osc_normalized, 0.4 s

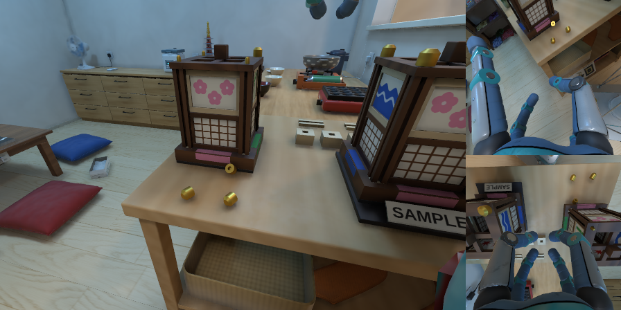R 308 -365 261, 0 0 -100, 98 -20 0, 27, tips 0 -20 123, 20 0 123, 0 20 123, -20 0 123. L 365 51 121, 28 -77 -57, -80 -52 30, 28, tips 0 21 123, 92 0 112, 0 -20 123, -92 0 112. Base. Head -41 30. Camera 146 -59 230, 66 -57 -50, -65 -76 0

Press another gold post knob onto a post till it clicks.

[0.000, 0.000, 0.000, 0.000, 0.000, 0.000, 0.57, 0.000, 0.000, 0.000, 0.000, 0.000, 0.000, 0.000, 0.000, 0.000, 0.000, 0.000, 0.000, 0.015, -0.209, -0.138, -0.088, -0.306, -0.309, 0.56, 0.000, 0.000, 0.000, 0.000, 0.000, 0.000, 0.000, 0.000, 0.000, 0.000, 0.000, 0.000, 0.000, 0.000, 0.000, 0.000, 0.000]
